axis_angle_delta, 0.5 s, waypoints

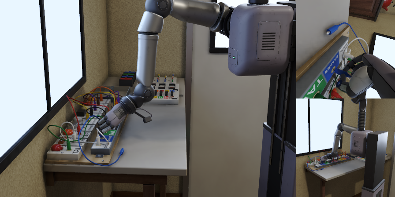R 554 -60 49, 69 -36 -63, 44 90 -3, 2, tips 15 28 90, 16 47 92, 6 38 53, -8 36 47. Base. Camera 586 1248 543, -14 -95 -28, -99 15 0

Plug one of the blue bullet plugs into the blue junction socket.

position: -0.1 -0.1 -0.3; rotation: 0.52 0.85 0.00 2.1; gripper: 0.0; thumb: 0.1 1.1 -0.5; index: 0.2 -1.0 -0.6; middle: 0.0 0.0 0.0; ring: 0.0 0.0 0.0
base: 0.0 0.1 0.0
